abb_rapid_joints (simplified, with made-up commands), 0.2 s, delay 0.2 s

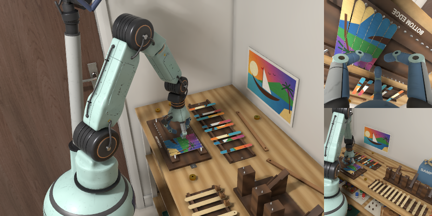R joints -29 18 125 -10 29 -52, 315 193 824, 0 0 -100, 0 100 0, 30, tips 0 -23 133, 20 12 133, -20 12 133. Torso joints 201. Base. Camera -3 -901 1691, 19 82 -54, 95 -28 -10
MoveAbsJ [-29.4,17.9,124.7,-10.3,28.6,-51.7], v10, fine, tool0;
g_MoveTo 30.2;
Set_thumb [0.0,-22.7,132.7];
Set_index [20.2,11.9,132.8];
Set_middle [-20.1,11.7,132.8];
Set_torso [200.7];
Set_base [0.0,0.0,0.0];

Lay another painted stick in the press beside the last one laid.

MoveAbsJ [-20.7,21.5,113.4,-6.0,35.4,-64.5], v300, fine, tool0;
g_MoveTo 30.1;
Set_thumb [0.0,-22.6,131.9];
Set_index [20.7,12.0,132.4];
Set_middle [-20.5,12.1,132.4];
Set_base [0.1,0.0,0.0];
